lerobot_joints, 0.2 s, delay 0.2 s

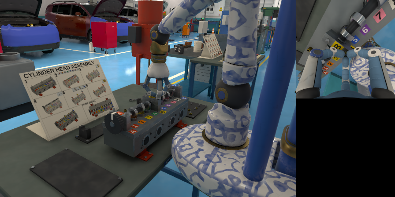R joints 24 -4 23 132 2 51 166, 351 -5 183, 0 0 -100, -98 -19 0, 8, tips 0 -12 131, 10 6 131, -11 6 131. Torso joints 511. Base. Camera -86 712 507, 52 -77 -37, -82 -57 2
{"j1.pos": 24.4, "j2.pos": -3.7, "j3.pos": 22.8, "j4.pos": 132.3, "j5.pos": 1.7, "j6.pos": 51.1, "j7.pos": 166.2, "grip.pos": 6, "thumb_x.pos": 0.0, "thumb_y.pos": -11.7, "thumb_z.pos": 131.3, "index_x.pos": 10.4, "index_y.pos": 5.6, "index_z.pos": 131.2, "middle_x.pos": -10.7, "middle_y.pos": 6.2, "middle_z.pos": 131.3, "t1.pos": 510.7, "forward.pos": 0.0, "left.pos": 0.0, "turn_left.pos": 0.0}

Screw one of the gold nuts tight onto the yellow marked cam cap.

{"j1.pos": 22.1, "j2.pos": -3.4, "j3.pos": 20.9, "j4.pos": 132.6, "j5.pos": 1.0, "j6.pos": 50.7, "j7.pos": 129.2, "grip.pos": 11, "thumb_x.pos": 0.0, "thumb_y.pos": -15.2, "thumb_z.pos": 131.6, "index_x.pos": 14.0, "index_y.pos": 7.2, "index_z.pos": 131.5, "middle_x.pos": -13.5, "middle_y.pos": 7.7, "middle_z.pos": 131.7, "t1.pos": 510.5, "forward.pos": 0.0, "left.pos": 0.1, "turn_left.pos": 0.0}
